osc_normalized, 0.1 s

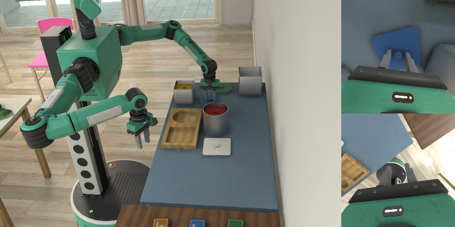R 397 -459 242, 0 0 -100, -45 -89 0, 37. L 606 267 22, 0 -1 -100, -100 9 0, 37. Base. Camera 790 -1593 1131, -19 82 -54, 98 17 -9

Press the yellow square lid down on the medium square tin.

[0.000, 0.000, 0.000, 0.000, 0.000, 0.000, 0.32, -0.005, 0.001, 0.075, 0.000, 0.000, 0.000, 0.32, 0.000, 0.000, 0.000]
